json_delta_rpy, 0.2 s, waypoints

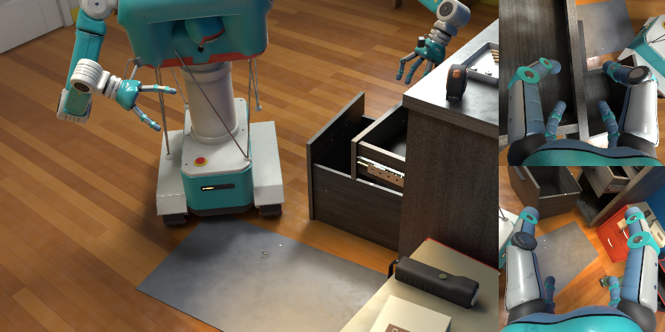R 448 -93 627, 7 85 -52, 96 -19 -18, 126, tips 0 -73 123, 72 0 123, 0 72 123, -72 0 123. L 362 597 577, 29 -54 -79, -14 -84 52, 74, tips 0 43 123, 44 0 123, 0 -44 123, -43 0 123. Camera 1903 156 1508, -80 -2 -60, 4 100 -9

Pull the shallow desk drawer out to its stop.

{"right": {"position": {"x": -0.1, "y": -0.1, "z": 0.1}, "grip": 0.90, "thumb": {"thumb_x": 0.0, "thumb_y": 12.0, "thumb_z": 0.0}, "index": {"index_x": -12.0, "index_y": 0.0, "index_z": 0.0}, "middle": {"middle_x": 0.0, "middle_y": -12.0, "middle_z": 0.0}, "ring": {"ring_x": 12.0, "ring_y": 0.0, "ring_z": 0.0}}, "left": {"position": {"x": 2.9, "y": -2.0, "z": -6.4}, "grip": 0.51, "thumb": {"thumb_x": 0.0, "thumb_y": -5.0, "thumb_z": 0.0}, "index": {"index_x": -5.0, "index_y": 0.0, "index_z": 0.0}, "middle": {"middle_x": 0.0, "middle_y": 5.0, "middle_z": 0.0}, "ring": {"ring_x": 5.0, "ring_y": 0.0, "ring_z": 0.0}}}
